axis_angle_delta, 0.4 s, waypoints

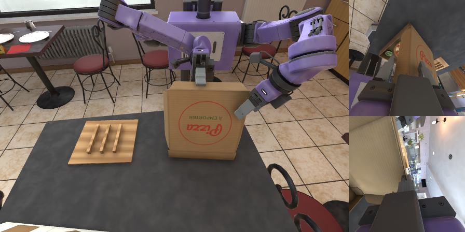R 546 -21 1135, 100 1 -5, 5 0 100, 2. L 584 125 1072, -16 -34 -93, 63 -76 17, 66. Base. Camera 988 -57 1455, -69 -7 -72, -8 100 -3

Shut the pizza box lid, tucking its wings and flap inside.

right position: -3.5 -0.9 1.2; rotation: -0.19 0.89 0.42 6.0; gripper: 6.6
left position: -0.4 0.0 0.2; rotation: 0.60 0.80 0.00 1.5
base: 0.0 0.0 0.0
